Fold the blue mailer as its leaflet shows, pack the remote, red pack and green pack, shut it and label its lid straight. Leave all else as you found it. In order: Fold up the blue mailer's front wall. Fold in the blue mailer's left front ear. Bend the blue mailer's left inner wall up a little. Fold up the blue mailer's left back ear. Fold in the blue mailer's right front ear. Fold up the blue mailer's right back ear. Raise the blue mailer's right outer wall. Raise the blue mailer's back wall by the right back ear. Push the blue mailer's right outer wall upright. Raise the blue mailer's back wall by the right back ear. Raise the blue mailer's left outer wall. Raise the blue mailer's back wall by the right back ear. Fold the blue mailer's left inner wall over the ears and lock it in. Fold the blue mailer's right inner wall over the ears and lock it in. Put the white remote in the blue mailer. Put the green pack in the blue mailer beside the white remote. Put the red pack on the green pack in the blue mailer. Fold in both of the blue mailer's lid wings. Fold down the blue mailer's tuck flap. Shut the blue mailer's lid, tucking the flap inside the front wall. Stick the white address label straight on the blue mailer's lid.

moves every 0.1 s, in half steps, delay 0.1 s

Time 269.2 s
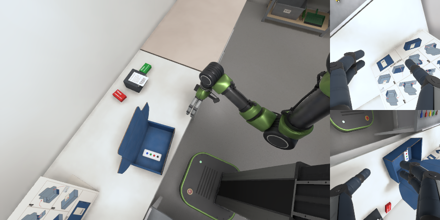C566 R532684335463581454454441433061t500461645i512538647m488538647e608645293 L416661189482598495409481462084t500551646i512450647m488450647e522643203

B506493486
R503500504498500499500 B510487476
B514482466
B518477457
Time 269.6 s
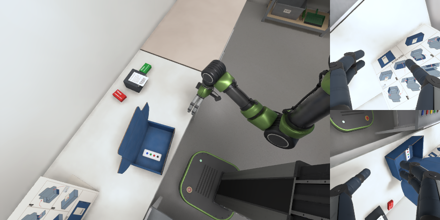C566 R535683339462581456452442435061t500461645i512538647m488538647e609645295 L414661197482598496408482466084t500551646i512450647m488450647e520643209

B522472448
B524468441
B526464434
L505496498 B528461429
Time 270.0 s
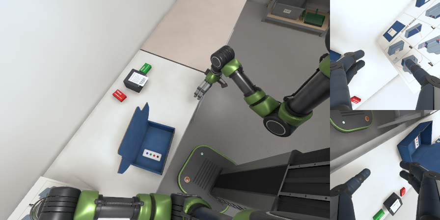C566 R547684362456581461443441443061t500461645i512538647m488538647e613645306 L406661240481598499404482480084t500551646i512450647m488450647e512643234

B530459424
R504500500 B531458421
B531456419
B532455418
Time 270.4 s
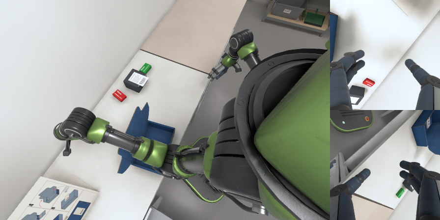C566 R571684389448581472431441457061t500461645i512538647m488538647e623645321 L406661302482598503402482502084t500551646i512450647m488450647e509643272

B532456419
B531457421
B529459424
B528462429
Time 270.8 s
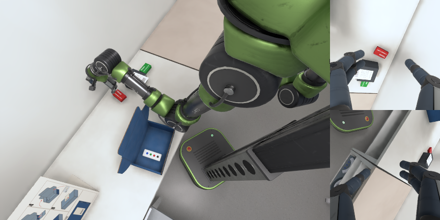C566 R603684413443581485423441475061t500461645i512538647m488538647e638645333 L422661367483598507405482525084t500551646i512450647m488450647e515643314

B526465435
B523468441
B520473448
B517478457
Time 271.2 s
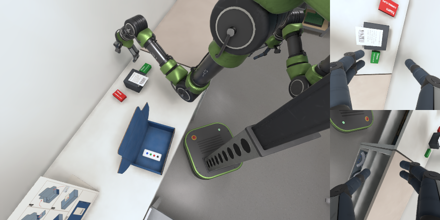C566 R633684426441581497420441491061t500461645i512538647m488538647e651645341 L447661417484598510412481544084t500551646i512450647m488450647e527643346

B514483467
B510488477
B506493486
hold
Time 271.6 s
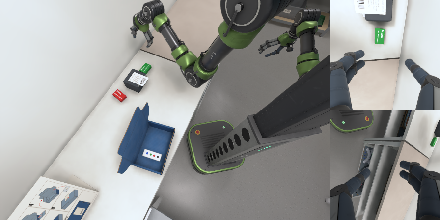C566 R650684430441580503419441499061t500461645i512538647m488538647e659645343 L464661441485598512417481553084t500551646i512450647m488450647e536643362

hold
hold
hold
hold
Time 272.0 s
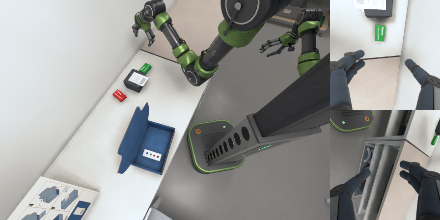C566 R651684430441581504419441500061t500461645i512538647m488538647e660645344 L465661442486598512417481553084t500551646i512450647m488450647e537643363

hold
hold
hold
hold
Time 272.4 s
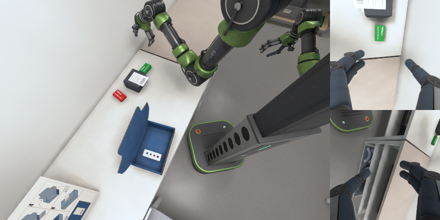C566 R651684430441581504419441500061t500461645i512538647m488538647e660645344 L465661443486598512417481553084t500551646i512450647m488450647e537643363

L496526495499500497500
L491556495496500495500
L487592495493500492500
L485614494490500490500
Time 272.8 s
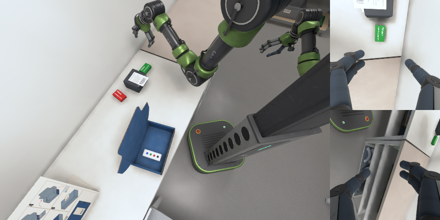C566 R651684430441581504419441500061t500461645i512538647m488538647e660645344 L465664442487598511417483553084t500551646i512450647m488450647e537643363

L482630490491498488500
L483636489491498488500
L483638486491498488500
L484636487490500490500
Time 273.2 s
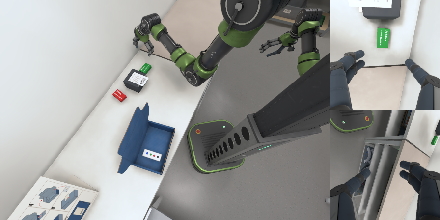C566 R651684430441581504419441500061t500461645i512538647m488538647e660645344 L462683441493600506416491554084t500551646i512450647m488450647e536643363

L487622486491500491500
L491602488493500492500
L496568491
hold
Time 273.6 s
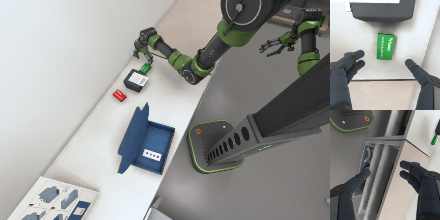C566 R651684430441581504419441500061t500461645i512538647m488538647e660645344 L460704439499600501416499554084t500551646i512450647m488450647e533642365

hold
hold
hold
hold
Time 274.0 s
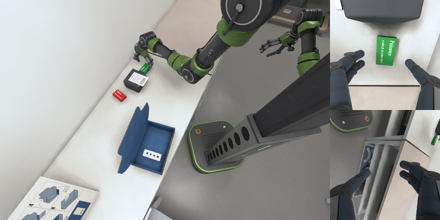C566 R651684430441581504419441500061t500461645i512538647m488538647e660645344 L460708439500600500416500554084t500551646i512450647m488450647e532642366

hold
hold
L500498500
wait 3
L501512498t500496500i500503500m500504500
L501528498i500504500m500505500
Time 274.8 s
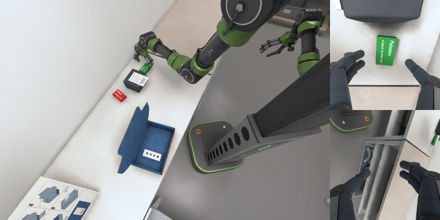C566 R651684430441581504419441500061t500461645i512538647m488538647e660645344 L459708439500600500416500554084t500551646i512450647m488450647e532642366

L501540498t500496500m500505500
L499546497500502500500t500495500i500504500m500505500
L499548497i500504500m500505500
L499548497t500495500i500504500m500505500
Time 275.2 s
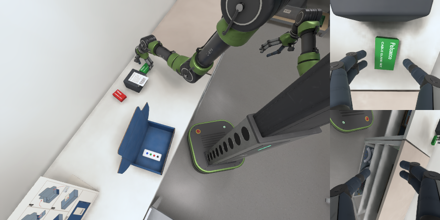C566 R651684430441581504419441500061t500461645i512538647m488538647e660645344 L459715439500600500416500554073t500546646i512455647m488456647e531641367

L502542496t500495500i500505500m500505500
L502532496t500495500i500505500m500505500
Lt500495500i500505500m500505500
L501508498t500495500i500505500m500505500
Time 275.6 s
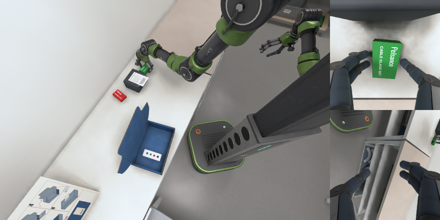C566 R651684430441581504419441500061t500461645i512538647m488538647e660645344 L459721439500600500416500555062t500540646i512460647m488462647e530641368

Lt500495500i500505500m500505500
Lt500495500i500505500m500505500
Lt500495500i500505500m500505500
Lt500495500i500505500m500505500
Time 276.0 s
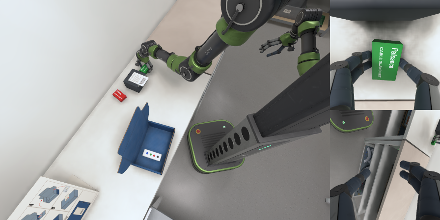C566 R651684430441581504419441500061t500461645i512538647m488538647e660645344 L459722439500600500416500555051t500534646i512466647m488467647e530640368

Lt500500499i500506500m500501500
Lt500498500i500501500
L503494499t500494499i500503499m500504499
L503470499500498500500t500489498i500505499m500507499
L505442498501496498500t500488497i500508498m500508498
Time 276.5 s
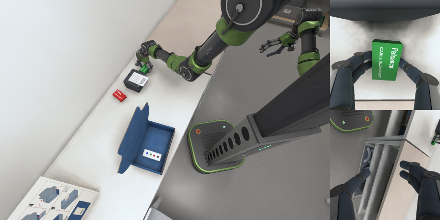C566 R651684430441581504419441500061t500461645i512538647m488538647e660645344 L459722439500600500416500555048t500533646i512468647m488468647e530641368

L519412494503492495500
L534392487504486488500t500490498i500509498m500509498
L549382468504476484500
L557382445504466480500
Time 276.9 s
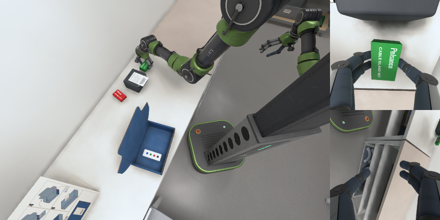C566 R651684430441581504419441500061t500461645i512538647m488538647e660645344 L461711438502600501414501551046t500532645i512468647m488468646e533642365

L556392419503460477500
L552404396502456476500
L544416381502456476500
L540426372501456478500
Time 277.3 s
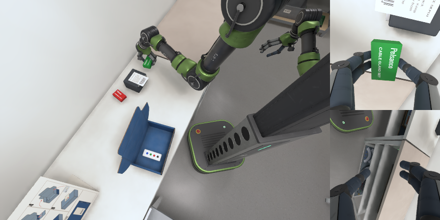C566 R651684430441581504419441500061t500461645i512538647m488538647e660645344 L470694428512599505407510534046t500532645i512468647m488468646e539645357

L537432365500456479500
L535438360500456479500
L534442357497456480500
L534446357497458480500
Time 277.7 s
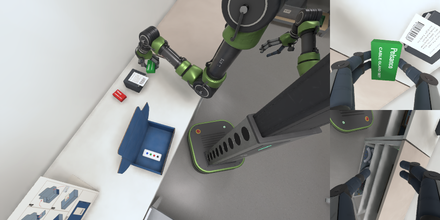C566 R651684430441581504419441500061t500461645i512538647m488538647e660645344 L476683408522597510403521512046t500532645i512468647m488468646e546646348

L534448357499458481500
L535452355499458481500
L534454353498456483500
L534458353496454482500
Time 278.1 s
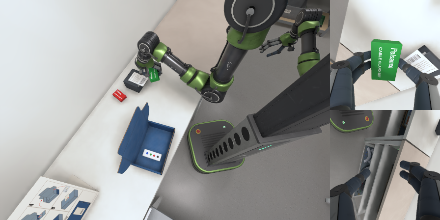C566 R651684430441581504419441500061t500461645i512538647m488538647e660645344 L481674386528595516405530489046t500532645i512468647m488468646e554647343

L535464351495454484500
L535470351495452484500
L534478354494452485500
L532488358493450487500
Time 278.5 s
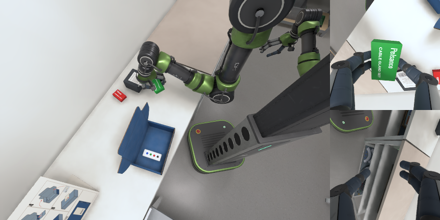C566 R651684430441581504419441500061t500461645i512538647m488538647e660645344 L486668364532592523414538466046t500532645i512468647m488468646e560646342

L527502362490450490500
L520516367488450493500
L511536374484452496500
L501552380479454500500
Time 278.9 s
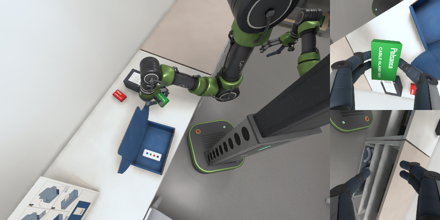C566 R651684430441581504419441500061t500461645i512538647m488538647e660645344 L490667342530591528428541443046t500532645i512468647m488468646e564646345

L489570387477456505500
L480584394472456510500
L475596400470458513500
L473606408469460515500
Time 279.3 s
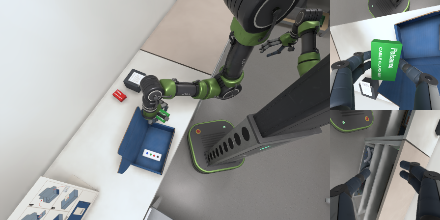C566 R651684430441581504419441500061t500461645i512538647m488538647e660645344 L489677325522594525444533424046t500532645i512468647m488468646e565646347

L475612416467464519500
L477614426466466520500
L481606435468472521500
L483592448473478520500
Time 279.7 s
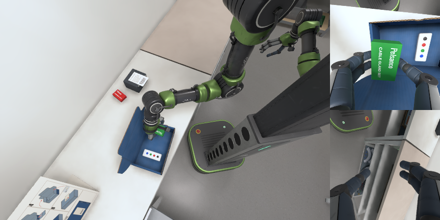C566 R651684430441581504419441500061t500461645i512538647m488538647e660645344 L485693311510599512460515410046t500532645i512468647m488468646e567645348

L490564465481486515500
L495536479
hold
hold
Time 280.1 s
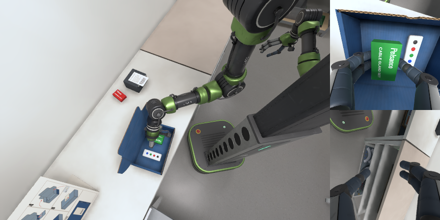C566 R651684430441581504419441500061t500461645i512538647m488538647e660645344 L482705305501600501468501405046t500532645i512468647m488468646e569645349

hold
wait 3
L500500500
L500502500
hold
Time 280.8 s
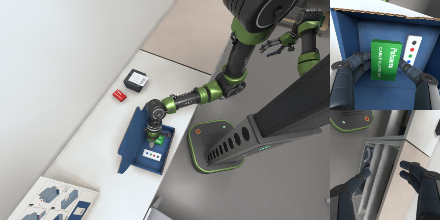C566 R651684430441581504419441500061t500461645i512538647m488538647e660645344 L482706304500600500469500405046t500532645i512468647m488468646e569645349

hold
hold
L501522498
L501546498
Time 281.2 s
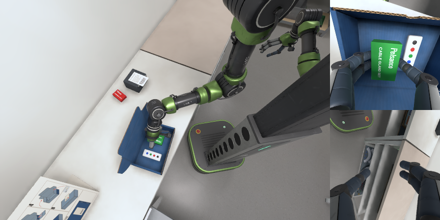C566 R651684430441581504419441500061t500461645i512538647m488538647e660645344 L482706304500600500469500405046t500532645i512468647m488468646e569645349

L502564496
L502570496
L501562498
L501550498
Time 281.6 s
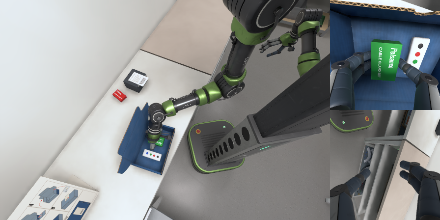C566 R651684430441581504419441500061t500461645i512538647m488538647e660645344 L482715304501600500469500405046t500532645i512468647m488468646e568645349

L500532500
L501520498
hold
hold
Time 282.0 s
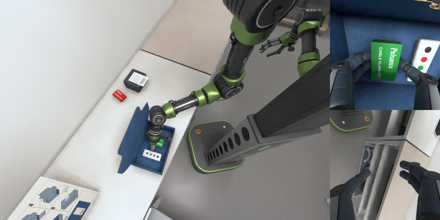C566 R651684430441581504419441500061t500461645i512538647m488538647e660645344 L482721304501600500469500405046t500532645i512468647m488468646e567646348

hold
L500500500
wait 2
Lt500493499i500507499m500507499
Lt500498500i500502500m500502500
L501494498t500501500i500499500m500499500
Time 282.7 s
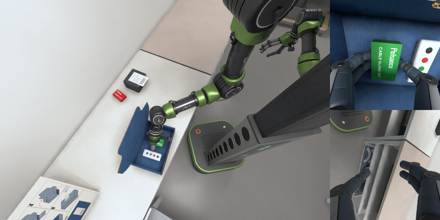C566 R651684430441581504419441500061t500461645i512538647m488538647e660645344 L482721304500600500469500405046t500532645i512468647m488468646e567646348

L501484498t500502500i500498500m500498500
L501464498t500503500i500497500m500497500
L500440500t500504500i500496500m500496500
L500412500501502498500t500512500i500489500m500488500
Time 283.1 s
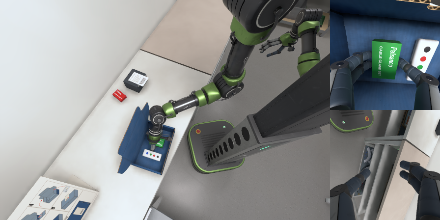C566 R651684430441581504419441500061t500461645i512538647m488538647e660645344 L482719304500600500469500405051t500534645i512466647m488466647e567645349

L501390503504504497500t500515500i500485500m500485500
L502378517512508495500
L504376534519510494500t500507500
L506376556529514493500
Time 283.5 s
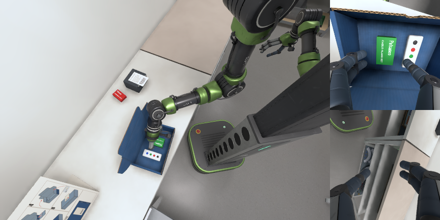C566 R651684430441581504419441500061t500461645i512538647m488538647e660645344 L482704305501600502467502406079t500548646i512453647m488453647e568645349

L509378571535518494500
L514380583540522497500m500499500
L518384592543524501500
L523390597545526501500
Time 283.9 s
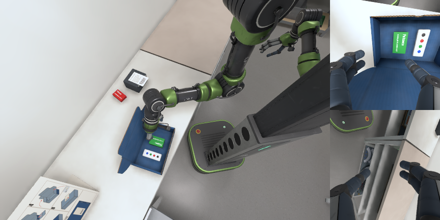C566 R651684430441581504419441500061t500461645i512538647m488538647e660645344 L484685315505598518460518410084t500551646i512450647m488451647e567645349

L523396601546526504500
L522402605546528504500
L518412610545528506500
L502430615538528505500
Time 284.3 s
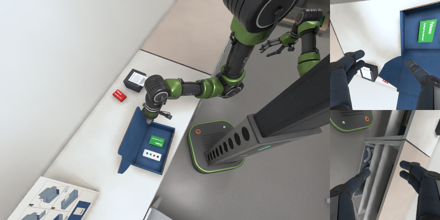C566 R651684430441581504419441500061t500461645i512538647m488538647e660645344 L487668331507592539448537423084t500551646i512450647m488450647e567646348

L482454618529524505500
L451488612514518503500
L422520601498512504500
L399548589486506504500
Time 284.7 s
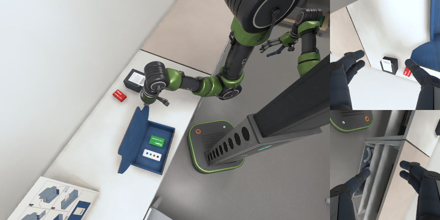C566 R651684430441581504419441500061t500461645i512538647m488538647e660645344 L486659349511585552437546438084t500551646i512450647m488450647e564646346

L388566576479500505500
L384576567475498505500
L383582560473496504500
L384586555472496505500
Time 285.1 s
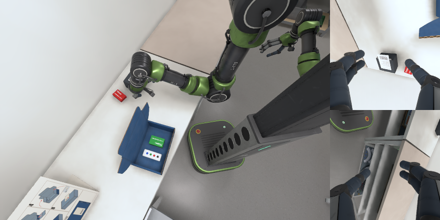C566 R651684430441581504419441500061t500461645i512538647m488538647e660645344 L469668362511589544435540436084t500551646i512450647m488450647e553647343

L386588552472494505500
L386590550471496507500
L386590550471496507500
L386590547470496509500
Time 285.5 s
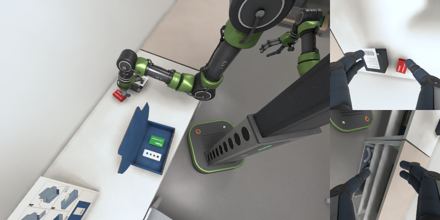C566 R651684430441581504419441500061t500461645i512538647m488538647e660645344 L451682370509595530436529429084t500551646i512450647m488450647e539646347

L386590547470496509500
L387592545470496509500
L391590546470498509500
L403582541472500510500
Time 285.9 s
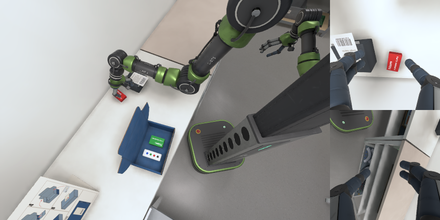C566 R651684430441581504419441500061t500461645i512538647m488538647e660645344 L433696377505599515436515424084t500551646i512450647m488450647e523641354

L420568534476500510500
L447546522
L472524510
hold
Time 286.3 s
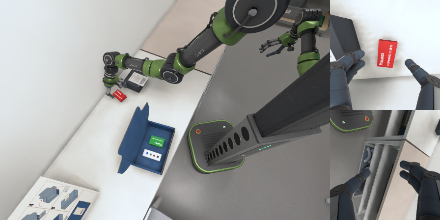C566 R651684430441581504419441500061t500461645i512538647m488538647e660645344 L418708383501600501436502423084t500551646i512450647m488450647e506632363

hold
hold
hold
hold
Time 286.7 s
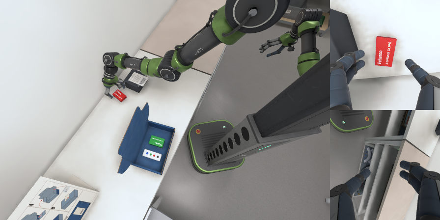C566 R651684430441581504419441500061t500461645i512538647m488538647e660645344 L418709383500600501436501423084t500551646i512450647m488450647e506632363

hold
L503496499
hold
hold
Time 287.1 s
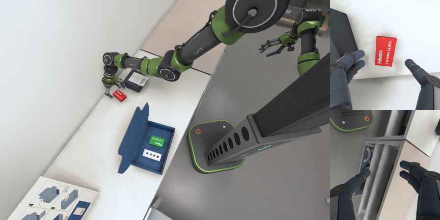C566 R651684430441581504419441500061t500461645i512538647m488538647e660645344 L418709383500600501436501423084t500551646i512450647m488450647e506632363

hold
L503512499t500496500i500503500m500504500
L503528499i500504500m500505500
L503540499t500495500i500504500m500505500
L503546499499500502500t500495500i500504500m500505500
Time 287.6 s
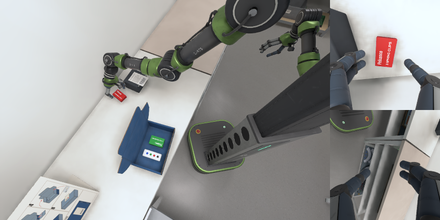C566 R651684430441581504419441500061t500461645i512538647m488538647e660645344 L418711383500600501436501423079t500549646i512452647m488453647e505631364

L503548499t500495500i500504500m500505500
L503546499t500495500i500504500m500505500
L503540499500500500500t500495500i500505500m500505500
L504530497t500495500i500505500m500505500
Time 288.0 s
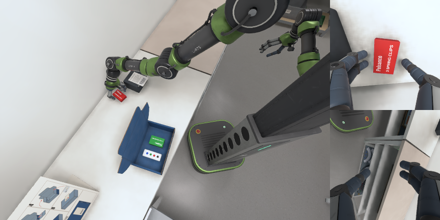C566 R651684430441581504419441500061t500461645i512538647m488538647e660645344 L418718384500600500436500423068t500543646i512457647m488458647e502629365

L501518498t500495500i500505500m500505500
Lt500495500i500505500m500505500
L501500498t500495500i500505500m500505500
Lt500495500i500505500m500505500
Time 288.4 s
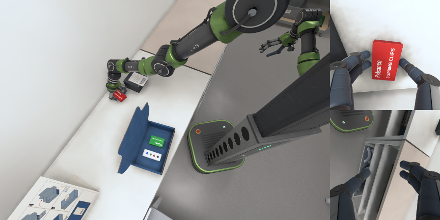C566 R651684430441581504419441500061t500461645i512538647m488538647e660645344 L418723384500600500436500423057t500537646i512462647m488464647e499627366

Lt500495500i500505500m500505500
Lt500499500i500505500m500501500
Li500505500
Lt500498500i500501500m500501500
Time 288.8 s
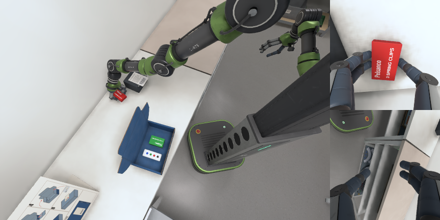C566 R651684430441581504419441500061t500461645i512538647m488538647e660645344 L418723384500600500436500423049t500533646i512467647m488467647e499627366

L503494499t500494499i500503499m500504499
L501472498t500490498i500505499m500507499
L504440497t500488497i500508498m500509498
L514406496503500504500
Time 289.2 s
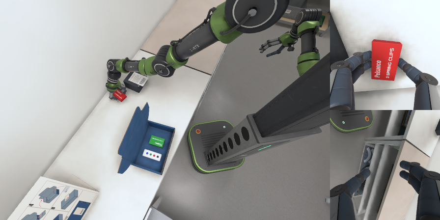C566 R651684430441581504419441500061t500461645i512538647m488538647e660645344 L418721384500600500436500423047t500532645i512468647m488468647e500627366

L533382493506502506500m500509498
L558378502509504509500
L584384514509506512500
L605406532510510515500
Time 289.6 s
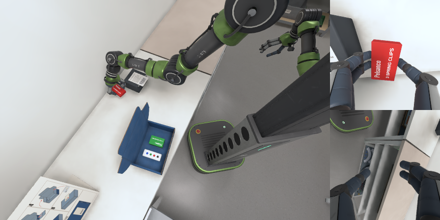C566 R651684430441581504419441500061t500461645i512538647m488538647e660645344 L422704384497600503436500424047t500532645i512468647m488468647e512636361

L620428547510510515500
L631448557511512513500
L634462564511512513500
L636470564511512513500
